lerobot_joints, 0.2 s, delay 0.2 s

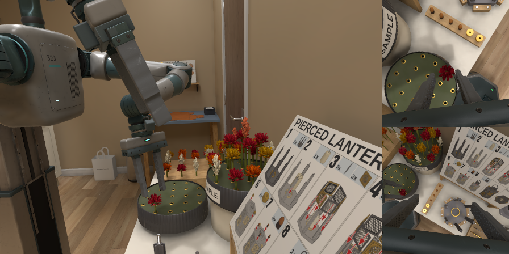R joints 104 78 -84 125 -85 84 -158, 515 -391 417, 34 16 -93, 43 -90 0, 128. L joints 82 0 -105 110 65 -74 68, 440 -151 139, 15 -15 -98, -73 -68 0, 49. Torso joints 841. Base. Camera 613 -780 475, -8 97 -23, 100 7 -5
{"right_j1.pos": 103.6, "right_j2.pos": 78.3, "right_j3.pos": -83.5, "right_j4.pos": 125.2, "right_j5.pos": -84.9, "right_j6.pos": 83.8, "right_j7.pos": -157.6, "right_grip.pos": 100, "left_j1.pos": 81.7, "left_j2.pos": 0.0, "left_j3.pos": -105.2, "left_j4.pos": 110.0, "left_j5.pos": 64.6, "left_j6.pos": -74.1, "left_j7.pos": 68.3, "left_grip.pos": 39, "t1.pos": 841.0, "forward.pos": 0.0, "left.pos": 0.0, "turn_left.pos": 0.0}

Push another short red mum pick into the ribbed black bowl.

{"right_j1.pos": 103.5, "right_j2.pos": 78.4, "right_j3.pos": -83.6, "right_j4.pos": 125.2, "right_j5.pos": -85.0, "right_j6.pos": 83.7, "right_j7.pos": -157.6, "right_grip.pos": 100, "left_j1.pos": 84.0, "left_j2.pos": 11.7, "left_j3.pos": -103.9, "left_j4.pos": 120.3, "left_j5.pos": 64.8, "left_j6.pos": -77.8, "left_j7.pos": 80.9, "left_grip.pos": 42, "t1.pos": 842.2, "forward.pos": 0.1, "left.pos": 0.1, "turn_left.pos": 0.0}
